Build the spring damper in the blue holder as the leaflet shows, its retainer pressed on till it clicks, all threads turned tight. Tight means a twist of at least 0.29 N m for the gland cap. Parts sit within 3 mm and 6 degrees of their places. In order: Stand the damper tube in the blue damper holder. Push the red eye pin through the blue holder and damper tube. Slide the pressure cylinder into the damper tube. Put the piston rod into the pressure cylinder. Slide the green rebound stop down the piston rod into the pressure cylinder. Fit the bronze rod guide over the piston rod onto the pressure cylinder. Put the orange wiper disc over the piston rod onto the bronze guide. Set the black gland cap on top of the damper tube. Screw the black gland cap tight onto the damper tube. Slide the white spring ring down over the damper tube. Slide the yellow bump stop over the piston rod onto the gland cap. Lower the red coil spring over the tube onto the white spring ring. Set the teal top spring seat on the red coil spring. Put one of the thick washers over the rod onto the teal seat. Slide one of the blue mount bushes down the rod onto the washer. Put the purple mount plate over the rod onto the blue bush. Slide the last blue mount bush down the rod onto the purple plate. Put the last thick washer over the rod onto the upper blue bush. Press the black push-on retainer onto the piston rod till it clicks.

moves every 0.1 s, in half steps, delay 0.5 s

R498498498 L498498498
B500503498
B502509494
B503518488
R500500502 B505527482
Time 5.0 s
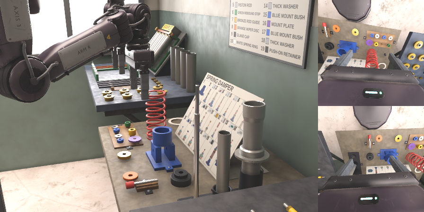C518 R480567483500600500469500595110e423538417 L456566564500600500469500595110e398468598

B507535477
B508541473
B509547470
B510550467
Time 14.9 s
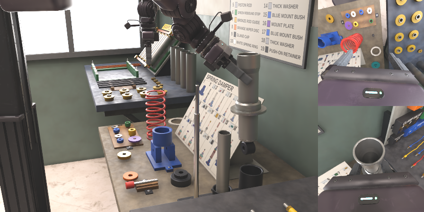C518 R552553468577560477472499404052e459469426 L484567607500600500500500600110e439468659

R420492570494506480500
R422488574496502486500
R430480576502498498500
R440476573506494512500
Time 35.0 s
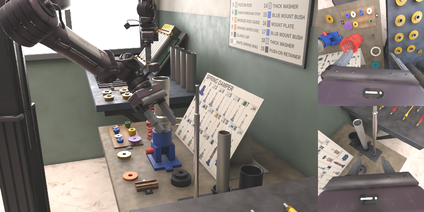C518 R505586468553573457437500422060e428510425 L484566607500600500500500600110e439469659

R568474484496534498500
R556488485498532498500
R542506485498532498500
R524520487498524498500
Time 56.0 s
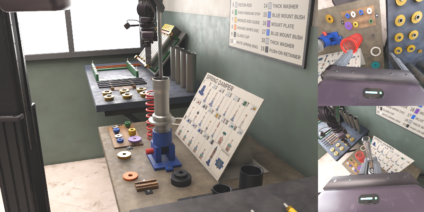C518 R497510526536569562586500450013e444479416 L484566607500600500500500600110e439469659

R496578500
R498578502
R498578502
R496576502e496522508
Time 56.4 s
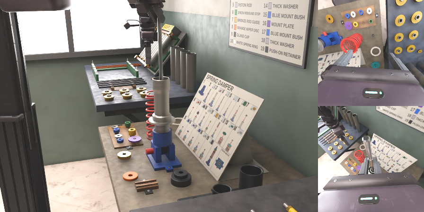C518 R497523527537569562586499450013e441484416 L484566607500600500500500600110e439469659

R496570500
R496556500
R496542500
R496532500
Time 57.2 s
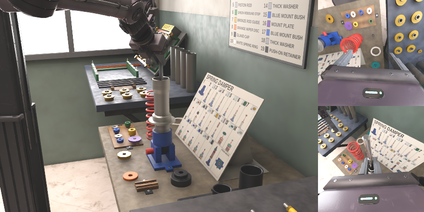C518 R497555528537569562586500450013e436495418 L484566607500600500500500600110e439469659

hold
R498498498500500500500
hold
hold
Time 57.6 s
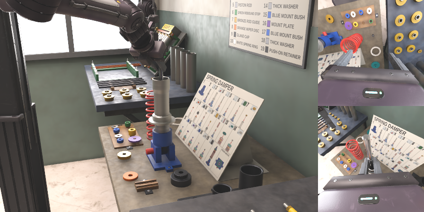C518 R497558528537569562586499450013e436496418 L484566607500600500500500600110e439469659

hold
R498498500500500500516
hold
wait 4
R494496494 L494504504502504500460
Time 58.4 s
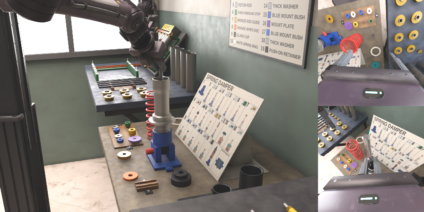C518 R497558528537569562586500450020e436496418 L484566607500600500500500600110e439469659

R486486480500500502500 L484514514504514498460
R479474461 L469528525508528498460
R475462443 L457540535512540498500
R482466430498500500500 L453548539514548498460
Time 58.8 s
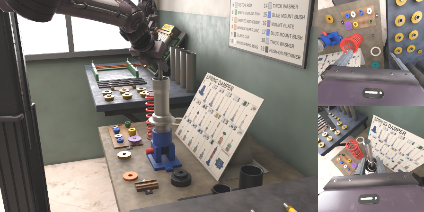C518 R497558528537569562586500450029e436496418 L484566607500600500500500600110e439469659

R506488418496500502500 L451554539514552500460
R530510413494500504500 L453556533516554502462
R546524413494500504500 L457558525518554504500
R552530417494500504500 L460558517518552504500e520516488
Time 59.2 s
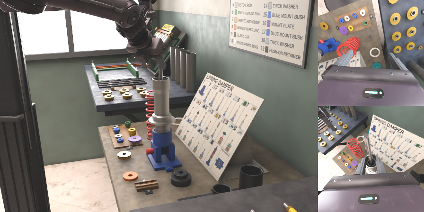C518 R494553520536569562586500449029e430489413 L478573613501600506520494598093e436470660

R550532419494500504500 L462556505518552506500
R546530419494500502500 L466554491518554508500
R544530417494500502500 L467556477518552508500
R546530417494500504500 L473554461518552510500
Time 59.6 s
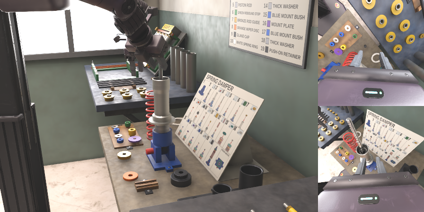C518 R499554501535573559586500449029e424481408 L468586620504599517558484580041e434473661

R548530419494500504500 L479556447520552512500
R546530421494500504500 L485558440520550514500
R542528427494500504500 L487560442520548514500
R535522439494500502500 L489562452520548516500
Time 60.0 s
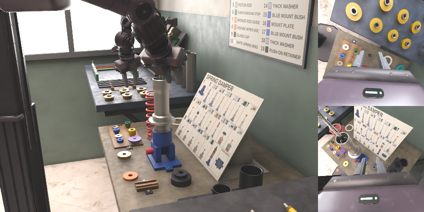C518 R510561483533576556586500449029e425481409 L461599619507596528585479548041e443480655

R525516455494500502500 L491562468520546516500e514566416
R515510470 L494558484518538514500e500556434
L496546498512528512500e493540458
L500530506508518508500e490524482
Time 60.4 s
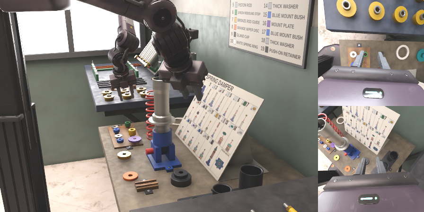C518 R521568465530579553586501450029e431484411 L458612607510592539599485508041e457496635

L500514506
L498504502500502500500
hold
hold
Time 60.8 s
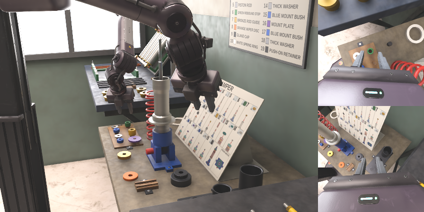C518 R525571457529581551586501450029e435485413 L457625602512587548597498478041e458509620

hold
R498498502
hold
hold
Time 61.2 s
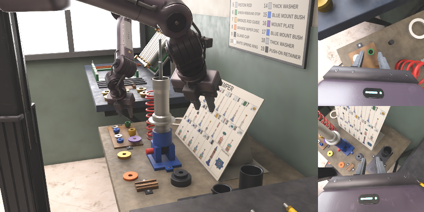C518 R525571458529581551586500450029e435485413 L457627602513587548597500474041e457510619

hold
hold
R498496504 L496498502
hold
R498498504
L498500502
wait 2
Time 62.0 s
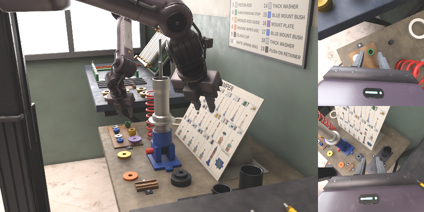C518 R525571458529581551586500450029e435485413 L457627602513587548597500474041e457510620

L500510506
L502522510
L502532514
L504540514
L502538512e486518496
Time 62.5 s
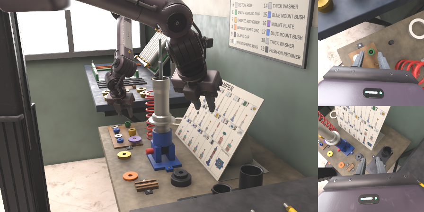C518 R525571458529581551586500450029e435485413 L456627602513587548597500474041e457510620

L500528506e484516502
L498514504e490508500
L500504502
hold
